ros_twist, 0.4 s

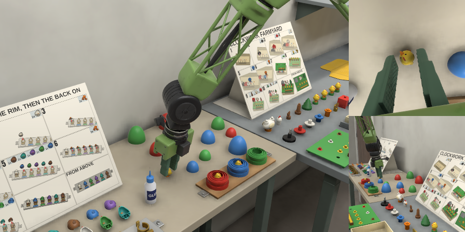R 859 138 16, 16 -8 -98, -46 -89 0, 28. Base. Camera 636 1064 699, 19 -86 -47, -97 -22 1

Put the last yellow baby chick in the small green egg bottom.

twist: {linear: {x: 0.000, y: -0.001, z: 0.001}, angular: {x: 0.09, y: 0.21, z: 0.30}}
gripper: {position: 0.028}
cmd_vel: {linear: {x: 0.000, y: 0.000}, angular: {z: 0.000}}
